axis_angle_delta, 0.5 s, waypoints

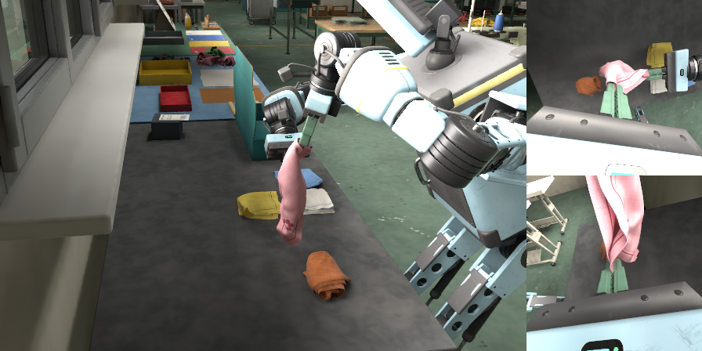R 492 67 187, -3 85 -52, 100 4 1, 2. L 503 182 326, 21 -22 -95, -38 -91 12, 3. Base. Camera 792 1245 710, -17 -90 -40, -98 18 2

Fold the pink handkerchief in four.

right position: -0.6 -2.2 1.7; rotation: -0.99 -0.07 -0.10 8.1; gripper: 0.0
left position: -0.6 0.2 -0.5; rotation: 0.25 -0.17 -0.95 18.2; gripper: 0.0
base: 0.0 0.0 0.0
